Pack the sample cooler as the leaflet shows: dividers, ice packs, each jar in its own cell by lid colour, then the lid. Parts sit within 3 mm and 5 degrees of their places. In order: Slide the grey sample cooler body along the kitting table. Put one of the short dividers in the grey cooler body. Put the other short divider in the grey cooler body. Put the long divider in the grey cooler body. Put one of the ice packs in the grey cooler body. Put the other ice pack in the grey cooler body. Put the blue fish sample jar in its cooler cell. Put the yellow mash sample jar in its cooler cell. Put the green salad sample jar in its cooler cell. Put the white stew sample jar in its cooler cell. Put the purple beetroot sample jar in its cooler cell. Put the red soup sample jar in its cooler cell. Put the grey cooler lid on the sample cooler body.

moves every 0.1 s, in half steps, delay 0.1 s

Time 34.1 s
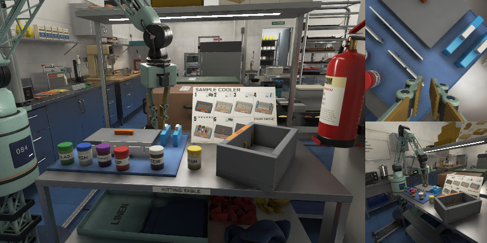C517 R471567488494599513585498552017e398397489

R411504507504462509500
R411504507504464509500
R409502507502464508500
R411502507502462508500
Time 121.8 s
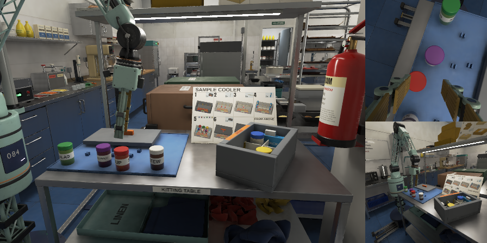C517 R437567470480598498492500600070e387389480

R389502517498482517500
R391504516498482517500
R391504516498482515500
R392504516498482515500
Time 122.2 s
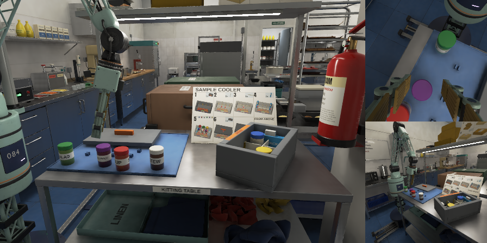C517 R413568473472596493478501598070e381384484

R394506515498482515500
R398512514497482513500
R403518515497484513500
R423524512497488511500
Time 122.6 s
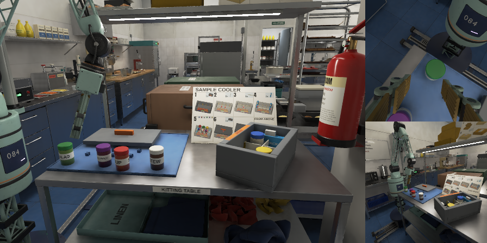C517 R390570476467593487465501594070e377381489

R450530507498492509500
R474522503
hold
R500500500501500502500
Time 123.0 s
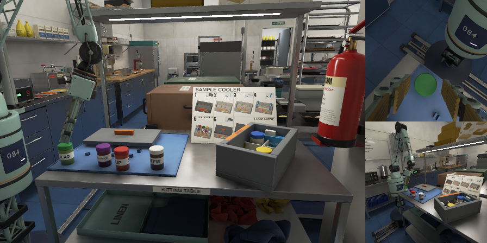C517 R381575478464592484460500592070e381383492

hold
hold
R500516500499500502500
R502536499
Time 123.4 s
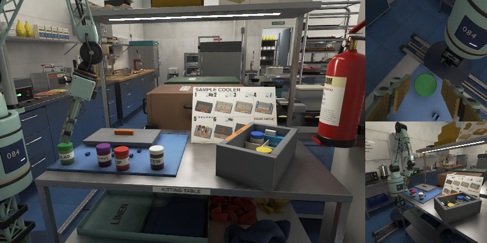C517 R381575478463592484460500592070e381383492

R502544499
R499534498
R500520500
hold
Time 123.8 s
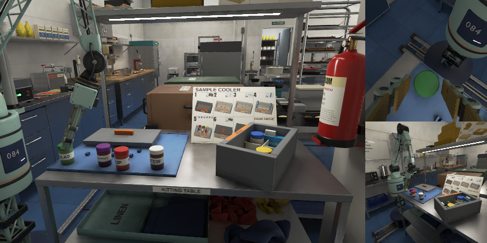C517 R381583477462591483460500592070e390390492

hold
R500498500500500500474
hold
hold
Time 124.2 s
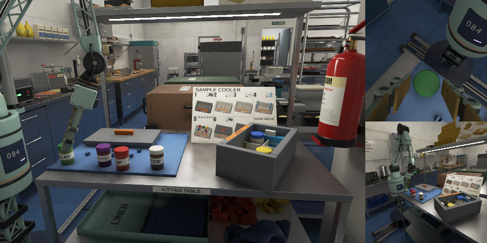C517 R381583478462591483460500592070e390390492

hold
hold
hold
hold
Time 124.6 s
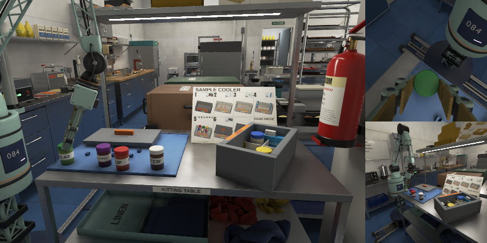C517 R381583478462591483460500592053e390390492

hold
R504472501500498500500
R510444499500496500500
R522426498500492500500
R539428498500488500500
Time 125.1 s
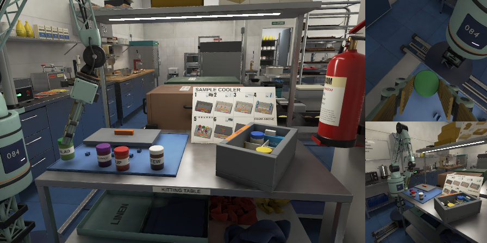C517 R382575478463591483458500591053e385386493

R557436497501484502500
R571446496499480502500
R585458494499474502500
R594466494498472501500
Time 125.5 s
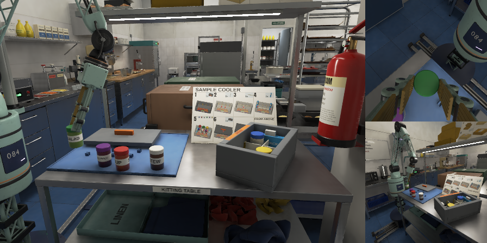C517 R395562477465591479447499585053e374379494

R599476493498470499500
R606482493499468496500
R608488494499466496500
R610490494497466497500
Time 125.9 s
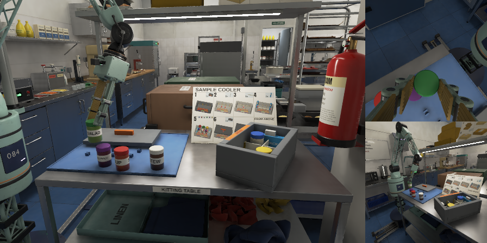C517 R416557475470591472430498571053e377381497

R612494493497466497500
R612492493499464496500
R610494494499464496500
R612492493499466496500
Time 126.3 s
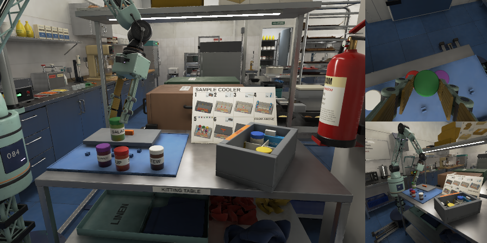C517 R439556474477591465414498552053e384386499

R612492493499466496500
R611492492499464496500
R612492493498464494500
R612494493498464494500
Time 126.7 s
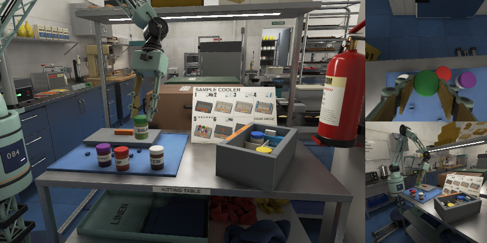C517 R463554473485591461404497529053e392392500

R612492493498464494500
R612492493498464494500
R612492493500464494500
R614494493500466494500
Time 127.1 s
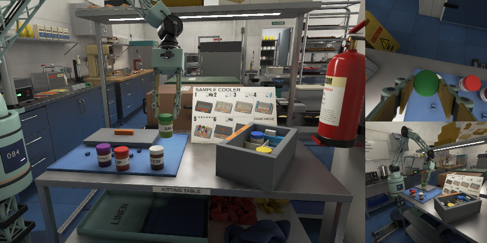C517 R486552471496591459400498505053e398398501

R612492493499466496500
R612492493499464496500
R612492493498464494500
R611492492500464492500
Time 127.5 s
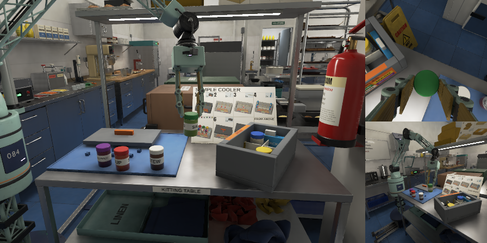C517 R509550470505592460402497481053e406405500

R612492493500464494500
R612492493498466494500
R614492493498466494500
R612492493500464494500
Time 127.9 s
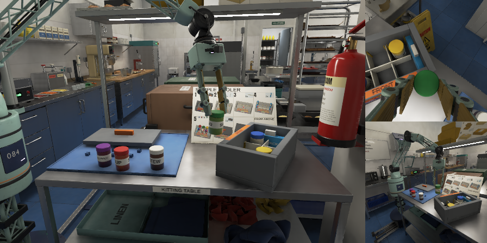C517 R533548469515592463409498458053e414415497

R611494492500464494500
R611494492500466494500
R611498492500466492500
R608500493498466492500
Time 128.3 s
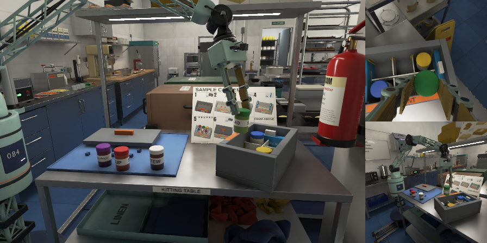C517 R553547468522592468421498439053e424427494

R604504494498468492500
R599510493500470494500
R577520492500476494500
R552526495500484492500
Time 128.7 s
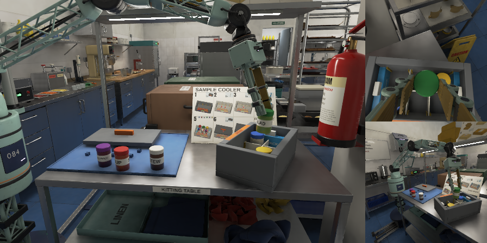C517 R576548466529593475438498422053e434446491

R527518499
hold
hold
R500498500
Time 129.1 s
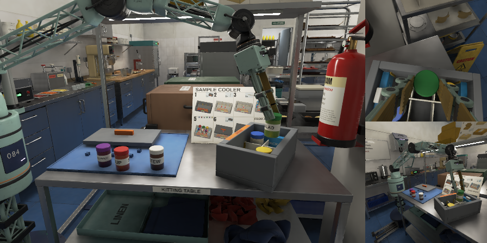C517 R580551466533591476442500419053e437452489

R502506499
R500524500500498500500
R498546501497498497500
R498564501497498497500
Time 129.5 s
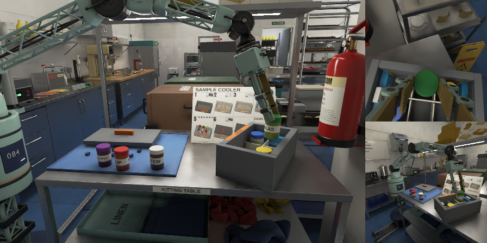C517 R580555466533591477442500418053e437452489

R499568502
R499570502
R500570500
R500558500
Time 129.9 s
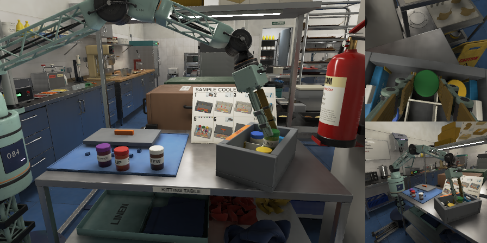C517 R580570466534591476443500418053e438456490

R500542500
R498530501
R500526500
R500516500
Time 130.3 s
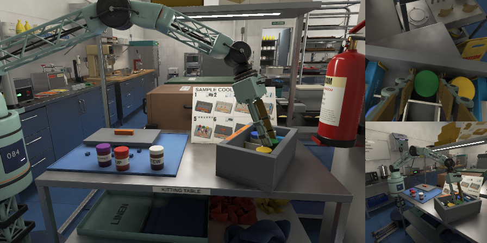C517 R580579466534591476443500418053e440461490

hold
hold
hold
hold
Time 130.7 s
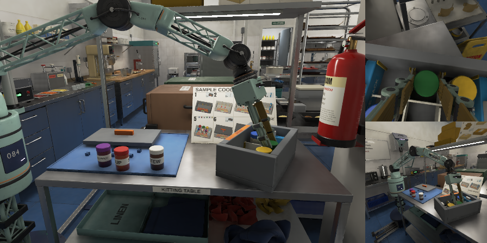C517 R580580466535591476443500418053e441461490

R500502500500500500510
R500502500500500500507
hold
hold
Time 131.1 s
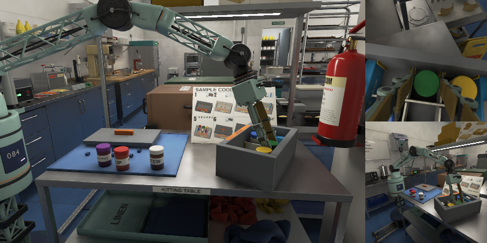C517 R580580466534591476443500418060e441462490

hold
hold
R487472499
R469446500502500501500
R442434501503500505500
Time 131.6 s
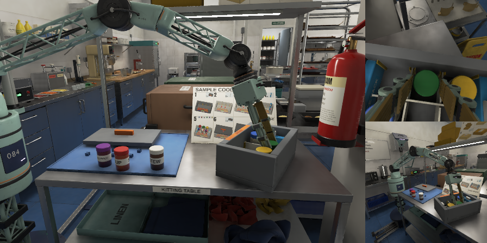C517 R580579466534591476443500418060e440460490

R421454498504500507509
R404474498504502509500
R396478496507502511500
R394490497507502513500
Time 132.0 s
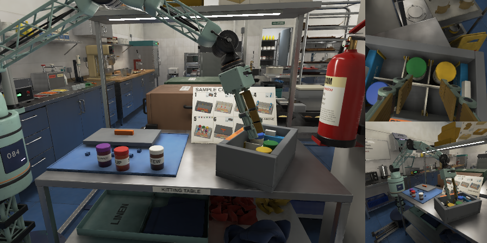C517 R567569466533592477443500418061e430439489

R391500495508502514500
R387502496508502514500
R387504496508502514500
R385504497506502515500
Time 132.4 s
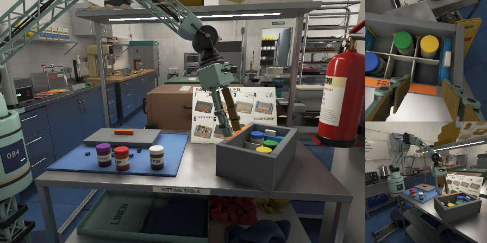C517 R542567466528594482442501418069e420422487

R386504499506502517500
R388506498508502516500
R389506496508502514500
R387506496508502514500
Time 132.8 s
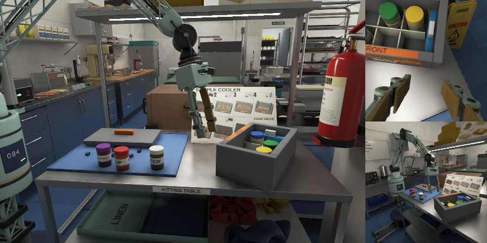C517 R518567465522596485442501419069e410409485

R390508498506500515500
R392510497506502515500
R394512497505502513500
R398516496507502513500
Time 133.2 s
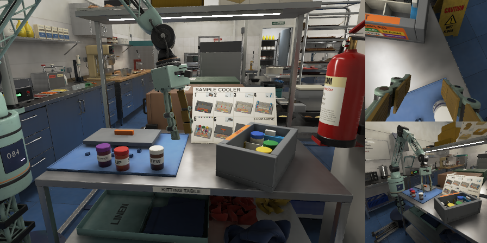C517 R495569465516598489441501419069e400400482

R406522498507500513500
R427528498505500511500
R452532500503500510500
R477520498
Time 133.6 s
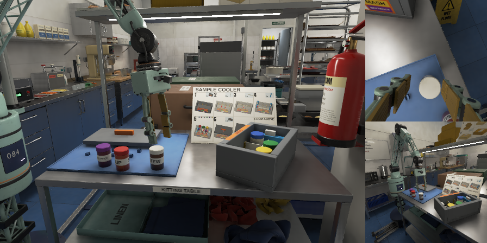C517 R476573464512599493441501419069e395395480

R493508498
hold
hold
hold
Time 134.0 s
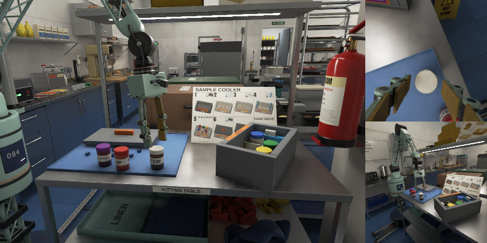C517 R472575464509599493441500419069e396396479

hold
R502518499
R502534499
R501538498
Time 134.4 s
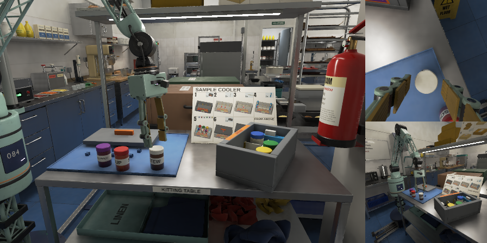C517 R472575464509599493441500419069e397397479

R499526498
R500514500
hold
R498500501
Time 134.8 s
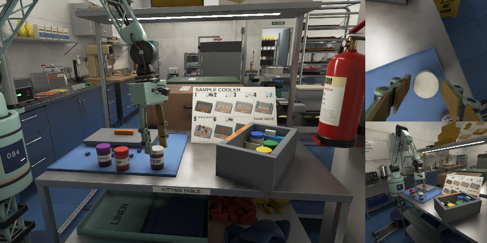C517 R473583464508599494441500419069e400400478

R498498501502500499475
R500500500
hold
hold
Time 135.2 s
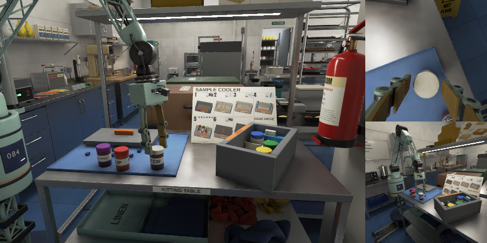C517 R473583464508599494441500419069e400400478

hold
hold
hold
hold
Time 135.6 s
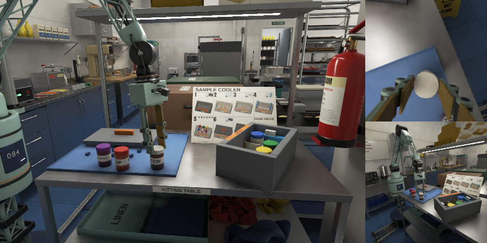C517 R473583464509599494441501419053e400400478

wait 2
R504472501
R511442501
R521422503
R538424504
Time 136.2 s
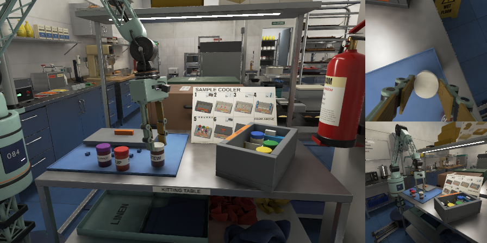C517 R474577464509599494441501419053e397397479

R555434506
R568440509
R579450510
R588458512
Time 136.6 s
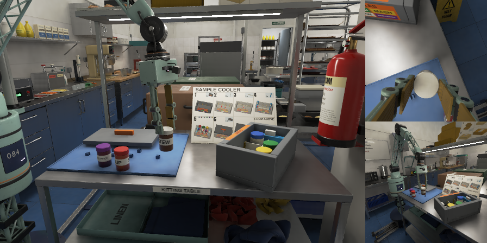C517 R484562466507600495441500419053e395395480

R597466514
R603474514
R607480513
R607482513498498494500
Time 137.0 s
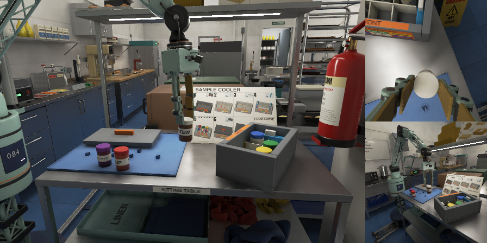C517 R504555468506600494441499419053e403402482

R607484515
R607484515
R609484515
R609488513
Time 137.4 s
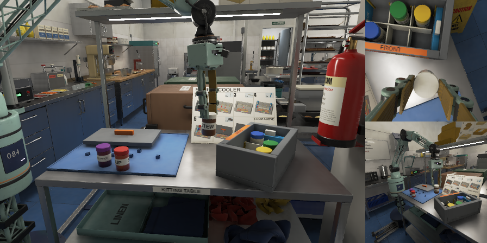C517 R524551471506600494441499419053e415416484

R607490513
R605492514
R594498513
R584502511498498494500
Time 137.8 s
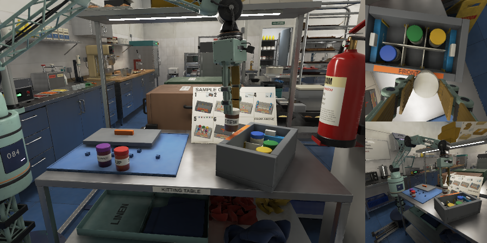C517 R549547474506600494441499419053e429436486

R570510508
R557518506
R538522504
R519514501
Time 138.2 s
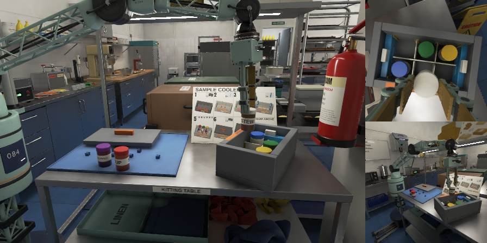C517 R563549476507600494442499418053e439459487

hold
hold
hold
R496524501502500499500
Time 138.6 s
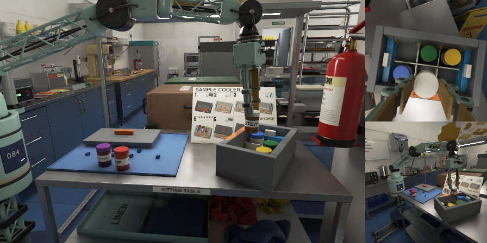C517 R566551476509599494442500418053e441462487

R494548502
R498566501
R500568500
R500568500
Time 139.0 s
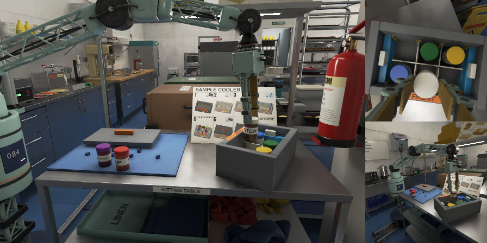C517 R565560477509599494442500418053e441462487

R500566500
R500556500
R500544500
R498530501
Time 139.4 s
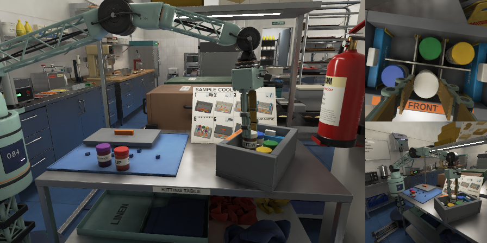C517 R565572477508599494442500418053e442467487

R500524500
hold
R500504500
hold
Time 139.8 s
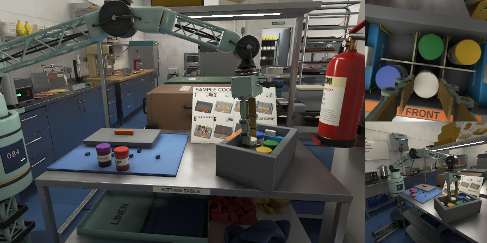C517 R565579477509599494442501418053e443469487

hold
R500498500
R502496499
hold
